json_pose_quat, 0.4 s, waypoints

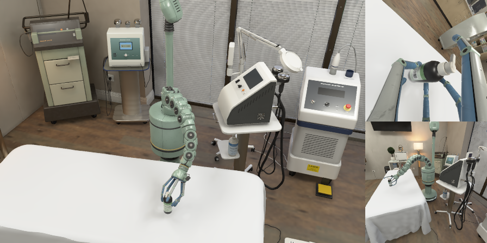R 257 -724 767, -18 -77 -61, -97 23 0, 52, tips 0 -30 196, 107 -35 187, 19 26 196, -20 28 197, -62 -20 191. Camera 770 -2056 2302, -25 79 -56, 95 31 0
{"arm": {"position": [0.257, -0.724, 0.767], "rotation": [0.348, 0.558, -0.702, 0.275], "gripper": 0.052, "thumb": [0.000, -0.030, 0.196], "index": [0.107, -0.035, 0.187], "middle": [0.019, 0.026, 0.196], "ring": [-0.020, 0.028, 0.197], "little": [-0.062, -0.020, 0.191]}}

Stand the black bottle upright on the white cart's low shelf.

{"arm": {"position": [0.279, -0.574, 0.794], "rotation": [0.357, 0.525, -0.729, 0.257], "gripper": 0.037, "thumb": [0.000, -0.013, 0.192], "middle": [0.012, 0.015, 0.194], "ring": [-0.011, 0.015, 0.193]}}
